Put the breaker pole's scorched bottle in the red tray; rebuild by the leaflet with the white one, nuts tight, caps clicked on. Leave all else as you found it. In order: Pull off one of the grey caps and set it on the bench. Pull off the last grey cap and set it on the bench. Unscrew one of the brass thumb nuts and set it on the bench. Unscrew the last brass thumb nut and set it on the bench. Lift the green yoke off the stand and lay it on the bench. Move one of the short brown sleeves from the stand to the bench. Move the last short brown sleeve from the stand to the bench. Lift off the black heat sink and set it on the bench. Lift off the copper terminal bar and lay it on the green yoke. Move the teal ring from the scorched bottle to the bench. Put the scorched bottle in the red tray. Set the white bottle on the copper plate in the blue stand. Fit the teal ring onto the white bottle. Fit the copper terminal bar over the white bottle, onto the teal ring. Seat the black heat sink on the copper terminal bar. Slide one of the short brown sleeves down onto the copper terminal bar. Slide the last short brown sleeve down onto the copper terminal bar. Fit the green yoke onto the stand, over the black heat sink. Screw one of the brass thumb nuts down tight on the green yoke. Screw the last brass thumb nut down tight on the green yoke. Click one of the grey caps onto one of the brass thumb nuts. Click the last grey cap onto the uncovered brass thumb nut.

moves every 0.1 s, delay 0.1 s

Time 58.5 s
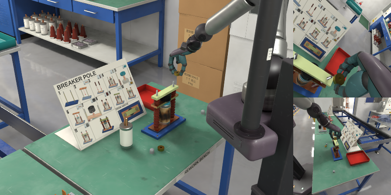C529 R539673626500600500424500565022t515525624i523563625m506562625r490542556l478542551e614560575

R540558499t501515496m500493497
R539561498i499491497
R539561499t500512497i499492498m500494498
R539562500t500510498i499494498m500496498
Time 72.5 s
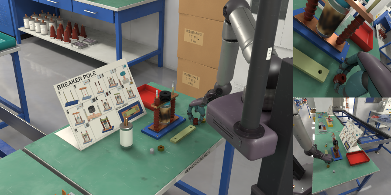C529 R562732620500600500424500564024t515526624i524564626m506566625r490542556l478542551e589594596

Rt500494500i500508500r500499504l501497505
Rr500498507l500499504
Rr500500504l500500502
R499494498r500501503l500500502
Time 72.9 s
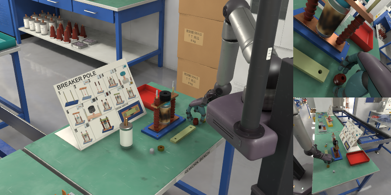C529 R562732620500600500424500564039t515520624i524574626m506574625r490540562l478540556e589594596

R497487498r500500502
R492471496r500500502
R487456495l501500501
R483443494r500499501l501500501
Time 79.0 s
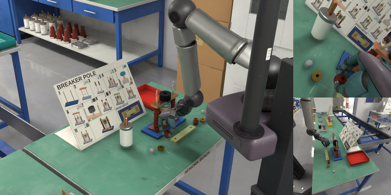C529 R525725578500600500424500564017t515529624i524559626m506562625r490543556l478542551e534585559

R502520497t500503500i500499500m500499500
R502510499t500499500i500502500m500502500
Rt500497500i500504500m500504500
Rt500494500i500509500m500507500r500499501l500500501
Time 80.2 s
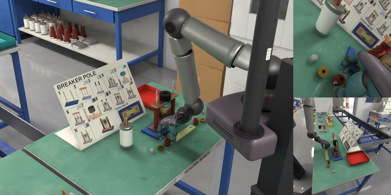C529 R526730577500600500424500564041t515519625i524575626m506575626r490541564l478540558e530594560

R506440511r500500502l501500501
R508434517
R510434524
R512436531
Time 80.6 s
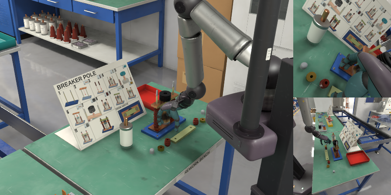C529 R527709582500600500424500564068t515506625i524588626m506589625r490541566l479539559e542571557

R514440538
R515443542
R512447547
R507450551
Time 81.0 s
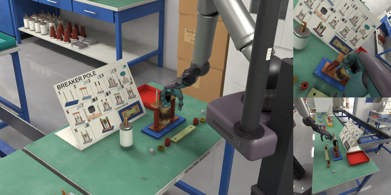C529 R531692593500600500423500564068t515506625i524588626m506589625r490541566l479539559e557557557

R494460554e552485513
R480473554
R476500543
R481528528
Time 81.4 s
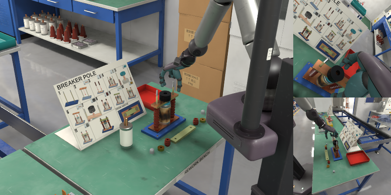C529 R527681612500600500423500564068t515506625i524588626m506589625r490541566l479539559e577552563

R490541513
R496540504t500502500i500499500m500498500
R499527500t500505500i500497500m500495500
R501516499m500495500
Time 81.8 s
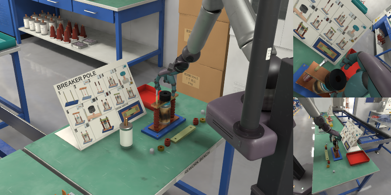C529 R524692615500600499424500564066t515506624i524588626m506588625r490541566l479539559e569559568

R501508499t500504500i500497500m500495500
Rt500504500i500496500m500495500
Rt500504500m500495500
Rt500504500i500496500m500495500
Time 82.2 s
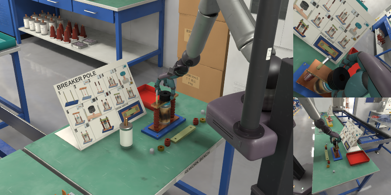C529 R524695615500600500423500564054t515513625i523582626m506580625r490541566l479539559e564563569

Rt500504500i500496500m500495500
Rt500499500i500495500m500495500
Ri500495500m500500499
Ri500494500m500501500
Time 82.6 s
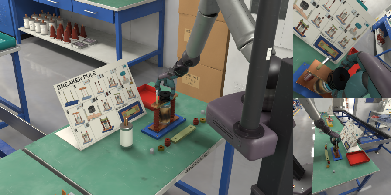C529 R524695615500600500423500564050t515513625i524578626m506577626r490541566l479539559e564563569

Rt500503500i500499500m500498500
Rt501512499i500495499m500493499r500500498l500500499
R502497499t501520497i499491498m500490497r500500497l500500497
R502489499t502522496i499488498m500489497
R502476500t502523496i499487498m500488497r500500497l501500498
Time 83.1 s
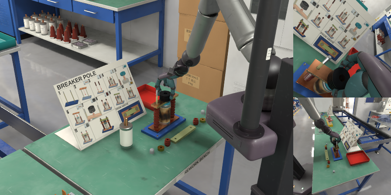C529 R524695615500600500424500564047t515515624i524576625m506576625r490541563l479540557e564563569

R504458501r500500497l501501498
R507447504l501501498
R512449508r500500497l500500498e570477501
R516459512l500500498e581491513
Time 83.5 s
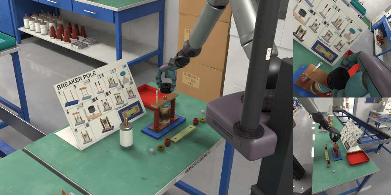C529 R525682616500600500424500564046t515515624i524576626m507575625r490541560l479540555e574556567

R518467515e587505521
R522473521r500501498l500501498e587515522
R533482530e585526523
R543498537e578536524
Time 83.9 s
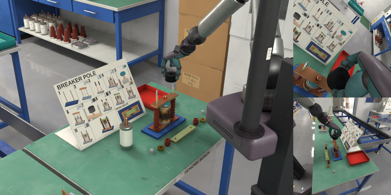C529 R531672621500600500424500565046t515514624i524576626m507575625r490541558l479541552e600554571

R546519539r500501499l500501499e563543526
R542538536
R533554528
R526564521r499501499
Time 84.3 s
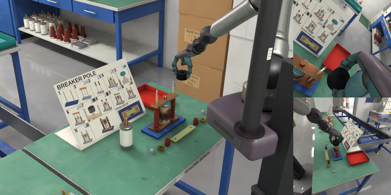C529 R545678633500600500424500564046t515514624i524576626m507575625r490542557l478542551e622567579

R519569515
R516571512
R514572511
R513572510
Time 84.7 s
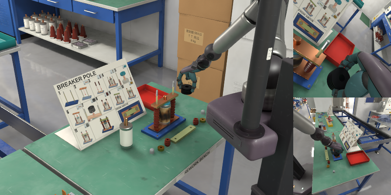C529 R552704639500600499424500565046t515514624i524576626m507575625r490543556l478542551e617582590

R512571509e466546524
R510566508
R507553505
R504538502t501515498i499492499m500493499
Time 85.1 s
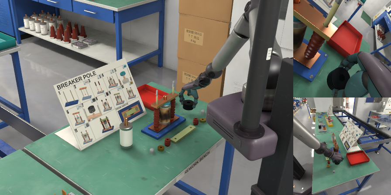C529 R555726642500600500424500564046t515514624i524576626m507575625r490543556l478542551e608597597

R502523500t500504500i500498500m500498500
R501512499t500498500i500501500m500501500
Rt500496500i500503500m500503500
Rt500494500i500508500m500507500r500500501l500500501
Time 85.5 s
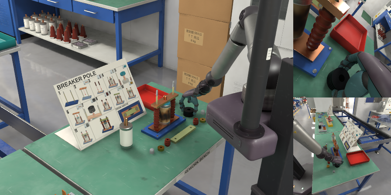C529 R556732642500600500424500564050t515512625i525577626m507577626r490543556l478542551e606601599

Rt500490500i499512500m500512500r500499502l501498503
Rt500494500i499509500m500509500r500498506l501497504
Rt500498500r500499504l500499504
Rl500499503
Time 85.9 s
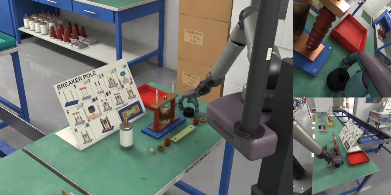C529 R556732642500600500424500564069t515504625i524588626m507588626r490541560l479540554e606602599

Rr500500502
R500499499l500500502
R499499499r500500502l501500502
Rr500500502
Rr500500502l501500502
Rr500500502
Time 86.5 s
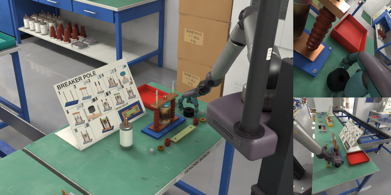C529 R556732642500600500424500564069t515505625i524589626m507588626r490541564l479539558e606602599

Rl500500501
Rr500499501
hold
R500493498
R499485498t500501500m499498500
R495469494t500510500i500491500m499495500
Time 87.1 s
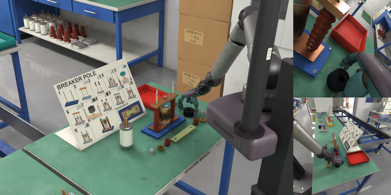C529 R555731642500600500424500564069t515505625i524589626m507588626r490540566l479539560e606600598

R489454489m500495500
R483441484t500503500i500497500m500495500
R479436479t500502500i500497500m500495500
R476435476t500503499i500497499m500497499
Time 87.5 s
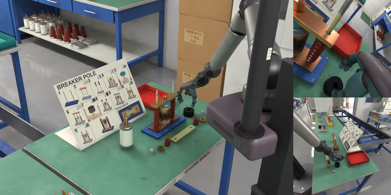C529 R552717639500600500424499565055t515512625i524582626m506582626r490540566l479539560e604590595

R474436474t500499500i500499500m500498500
R470439472t500501500i500499500
R466443468
R460454463t500501500
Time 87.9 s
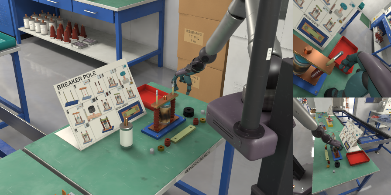C529 R543696631500600500424499565051t515513625i524579626m506579626r490540566l479539560e599571586

R455468458
R456494459
R463521466
R476535478i500501500
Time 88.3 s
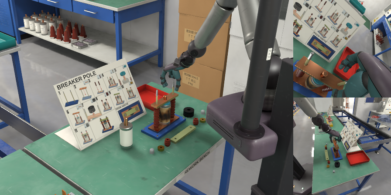C529 R529688619500600500423500564050t515514625i523579626m506579626r490540566l479539560e585559574

R488536489t500502500i500497500m500497500
R497525496t500505500i500495500m500494500
R501516498i500494500
Rt500505500i500494500m500494500
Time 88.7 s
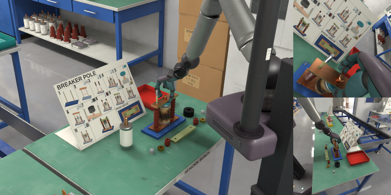C529 R524699615500600500423500564043t515517625i523575626m506575626r490540566l479539560e568565573

R501503499t500504500i500494500m500494500
Rt500504500i500494500m500494500
Rt500505500i500499500m500494500
Rt500502499i500497499m500498499
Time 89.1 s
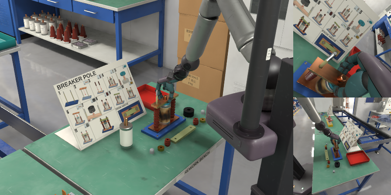C529 R524700615500600500424500564034t515521625i524570626m506569626r490540566l479539560e567566574

Rt501513497i499492498m500494497r500500498l500500499
Rt502523493i499487496m500488495r500500497l501500497
Rt503528491i498484495m499485494r500500497
Ri498485496r500500497l501501497
Ri498484496r500500497
R501497499r500500497l500500498
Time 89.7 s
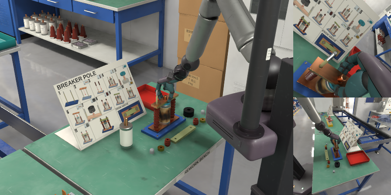C529 R524700615500600500424500564030t515524624i523569625m506569625r490540563l479539556e566566574

R501491500r500500497l500500498
R501480499
R501461499r500501497l500501498
R502445499
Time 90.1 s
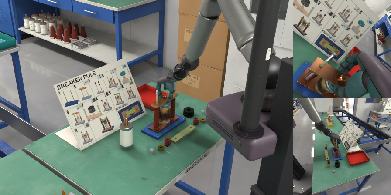C529 R524699615500600500423500564030t515524624i524569626m506569625r490540559l479540554e568565573

R502433500
R505436497r500501499l500501498
R515456489
R524486481
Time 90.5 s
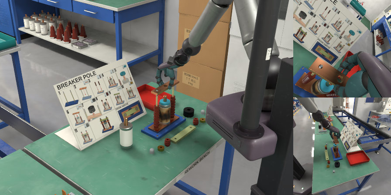C529 R524680615500600500424500564030t515524624i524569626m506569625r490541557l478541552e581554567

R527518477t502527491m500486495r500501499
R526542477e463513505
R524555480e453526515
R523560482e453536522
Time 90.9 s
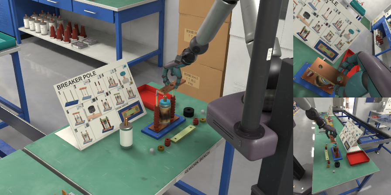C529 R531681608500600500423500564030t515523624i524569626m506569625r490542556l478542551e582551564

R522561483e459544527
R522562483
R521562483
R520562484
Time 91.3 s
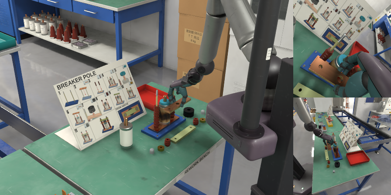C529 R538702603500600500424500564030t515523624i524568626m506569625r490542556l478542551e568564572

R518562485
R515557488
R510546491
R506533496t501518495i499490497m500491497
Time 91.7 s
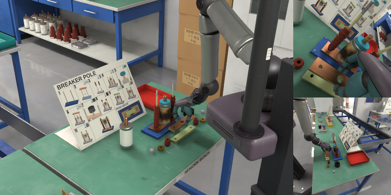C529 R544722598500600500424500564030t515523624i524568626m506569625r490542556l478542551e560584582

R503520498t500504499i500498499m500498499
R502510499t500499500i500502500m500501500
Rt500497500i500504500m500504500
Rt500495500i500507500m500507500r500500501l500500501
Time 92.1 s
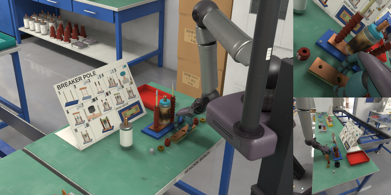C529 R545732597500600500424500564033t515521624i524569625m506570625r490542556l478542551e558593586

Rt500491500i500510500m500510500r500500503l500499503
Rt500494500i500507500m500507500r500499503l501497504
Rt500497500i500503500r500498506l500499504
Rr500500504
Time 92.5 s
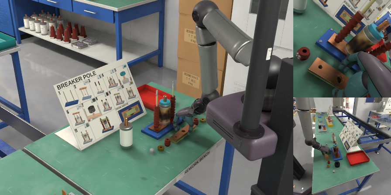C529 R545732597500600500424500564051t515514624i524579626m506579626r490542558l478540553e558593586

Rt500501500r500500504l500500502
hold
R502500500r500500502l501500502
Rr500500502
Rl500500502
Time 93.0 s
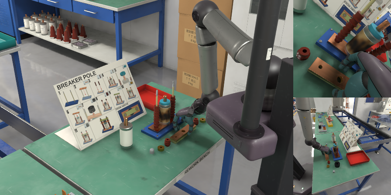C529 R545732597500600500424500564051t515514624i524579626m506580626r490541564l478539557e558593586

Rr500499501
hold
R501499499l501500501
hold
R501493499
R500484500t500498500i500502500m500502500
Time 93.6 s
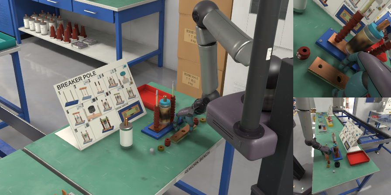C529 R545732597500600500424500564050t515514624i524579626m506580626r490540566l479539559e558594586

R498467502t500494500i500505500m500505500
R495450504i500505500
R492436506
R490429508
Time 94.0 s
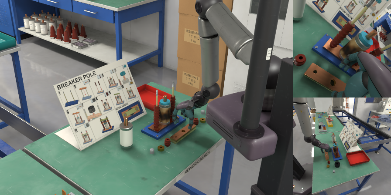C529 R544721598500600500424500564060t515509624i524584626m506584626r490540566l479539559e560585583

R486428512
R482430516
R473440524
R463452531
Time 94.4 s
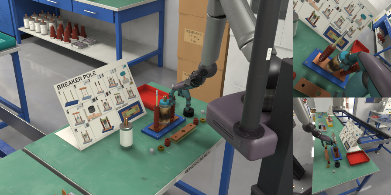C529 R539698602500600500424500564061t515509624i524585626m506585626r490540566l479539559e569563572

R460481534
R463511531
R475531522
R486535512t500504500i500498500m500497500
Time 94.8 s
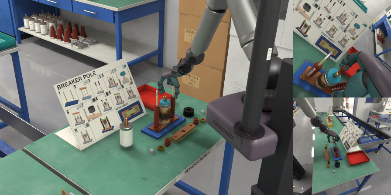C529 R527693613500600500423500564061t515509624i524585626m506585626r490540566l479539559e573559569

R495526504t500507500i500495500m500495500e478523509
R499516500m500495500
R501508499t500505500i500495500m500495500
R501503500t500504500i500495500m500495500
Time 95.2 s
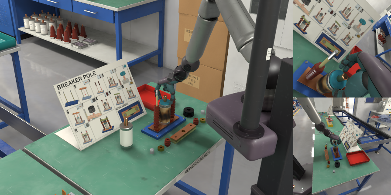C529 R524702615500600500423500564050t515515624i524580626m506580626r490540566l479539559e566567574

Ri500495500m500495500
Rt500504500i500495500m500494500
Rt500499500i500494500m500494500
Ri500497500m500500499
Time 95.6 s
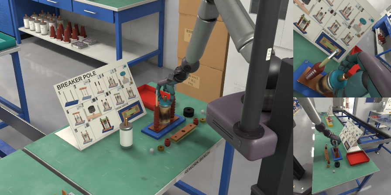C529 R524702615500600500424500564043t515517624i524574626m506574626r490540566l479539559e565568574

Rt501506500m500498499
Rt501514498i499497499m500496498r500500497l500500498
Rt501518497i499494498m500492498
Rt501515497i499493498r500500497l500500497
R501497500i499492499r500500497
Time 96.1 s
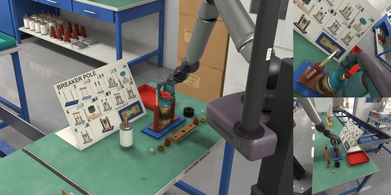C529 R524702615500600500424500564040t515518624i524574625m506574625r490540564l479540558e565568574

R501490499t501515497i499492499m500491498l501500498
R501479499t501516497i499491499r500500497l501501498
R501461499l500501498
R501446498r499500497l500500498
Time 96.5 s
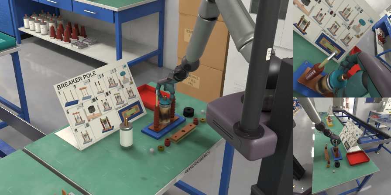C529 R524700615500600500423500564040t515518624i524573625m506573625r491540561l479540555e566566573

R498435493r499501497l500500498
R493435485
R484444472
R476461460t501517497i499492498r500501499l500501499
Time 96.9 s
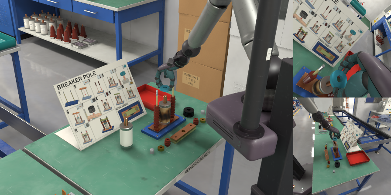C529 R523681613500600500424500565040t515518624i524573626m506573625r490541557l479540553e578554566

R470486451
R468508449
R471530454t500512498i499495499m500494499r500502499l500501499
R476545461
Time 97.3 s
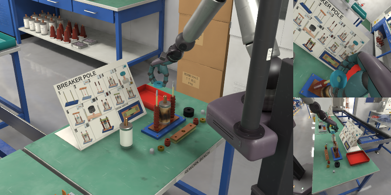C529 R514674599500600500423500564040t515518624i524573625m506573625r490541556l478541552e571547551

R483557470e431536487
R487563477t501512498
R491566482
R492568485
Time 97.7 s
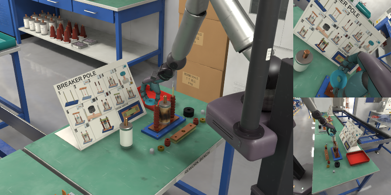C529 R507690588500600499423500564040t515518624i524573625m506573626r490543556l478542551e549557546

R493569486t501514498i499493499m500493498
R494569486t501515498m500492498
R495568487t501517497i499492499
R496564489
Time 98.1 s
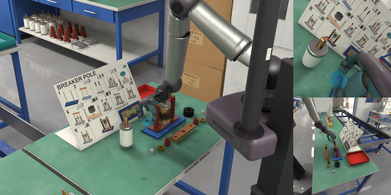C529 R503716583500600500424500564040t515518624i524573625m506573626r490543556l478542551e529581547

R497552493m500491497
R499537496t501512498i499494499m500494498
R501522498t500503500i500498500m500498500e490524497
R501511499t500499500i500502500m500502500e494514496
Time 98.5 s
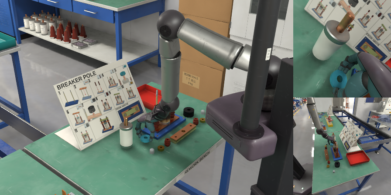C529 R502731581500600500423500564040t515518624i524573626m506573625r490543556l478542551e524594548

R501505499t500497500i500504500m500504500e496507496
Rt500495500i500506500m500506500e499502499
Rt500490500i500511500m500511500r500499502l500500503
Rt500493500i500508500m500508500r500498506l500499504
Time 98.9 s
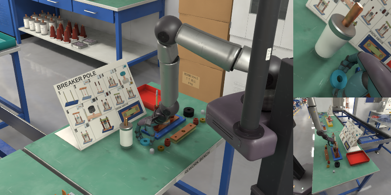C529 R502734581500600500423500564048t515515625i524577626m507577626r490543556l478542551e522597547

Rt500497500r500498505l501497506
Rr500497504l501498503
R502494500r500498503l500500502
R502487500t501499500i500502500m500501500r500499503l500500502
